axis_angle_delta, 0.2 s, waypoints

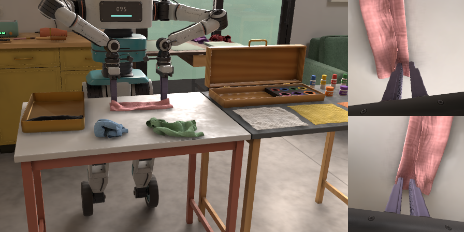R 342 -70 28, 8 1 -100, 100 2 8, 14. L 339 170 27, 8 1 -100, -100 -1 -8, 15. Base. Camera 2111 -300 618, -90 27 -35, 27 96 3

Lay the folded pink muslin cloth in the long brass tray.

right position: -0.5 0.0 0.6; rotation: -0.08 1.00 0.00 4.3
left position: -0.5 0.0 0.6; rotation: -0.08 1.00 0.00 4.3
base: 0.0 0.0 0.0
